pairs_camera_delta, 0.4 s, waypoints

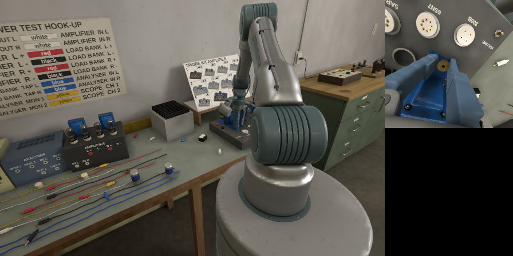R 248 -12 1091, 1 89 45, -71 32 -62, 24. Base. Camera 589, -7 -87 -49

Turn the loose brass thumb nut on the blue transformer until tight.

position x=-2 y=-3 z=+6 rotation rx=+2.4 ry=+33.7 rz=+18.7 grip=-11 | base forward=+0 left=+0 turn_left=+0.0
